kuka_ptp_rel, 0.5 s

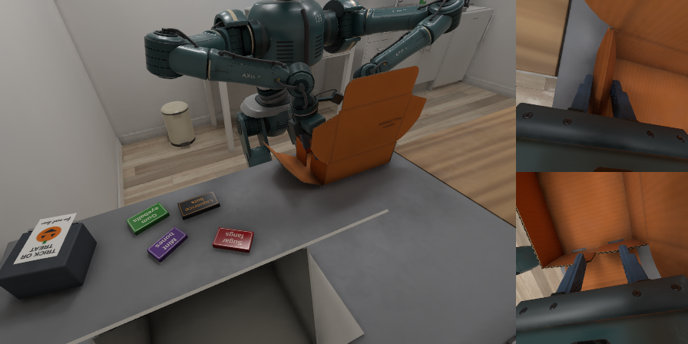R joints 103 47 -109 115 98 -64 -24, 417 -134 83, 4 24 -97, 100 -4 3, 51. L joints 102 33 -121 128 46 -66 109, 428 97 40, 53 -9 -84, -3 -100 8, 28. Torso joints 378. Base. Camera 903 -503 489, -72 30 -63, 42 91 -5

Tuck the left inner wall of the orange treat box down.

R: PTP_REL {A1 0.10, A2 -0.01, A3 0.05, A4 0.05, A5 0.06, A6 -0.09, A7 0.06}
R: GRIP(51.7)
L: PTP_REL {A1 2.05, A2 -1.66, A3 -1.19, A4 -0.10, A5 2.48, A6 -2.17, A7 -1.04}
L: GRIP(6.4)
